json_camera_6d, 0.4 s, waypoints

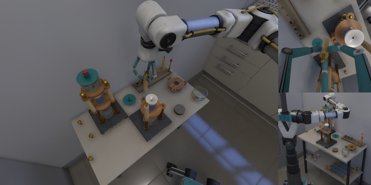R 31 -76 648, -2 48 87, -41 80 -45, 17, tips 0 -15 199, 12 7 199, -13 8 199. Base. Camera 835, -4 -56 -83
{"arm": {"position": [0.031, -0.076, 0.648], "rotation": [0.914, 0.361, -0.184, -0.405, 0.797, -0.448], "gripper": 0.017, "thumb": [0.000, -0.015, 0.199], "index": [0.012, 0.007, 0.199], "middle": [-0.013, 0.008, 0.199]}, "base": [0.000, 0.000, 0.000]}

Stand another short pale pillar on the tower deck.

{"arm": {"position": [0.020, -0.042, 0.637], "rotation": [0.914, 0.360, -0.186, -0.405, 0.793, -0.456], "gripper": 0.002, "thumb": [0.000, -0.004, 0.195], "index": [-0.003, -0.001, 0.193], "middle": [0.003, -0.002, 0.192]}, "base": [0.000, 0.000, 0.000]}
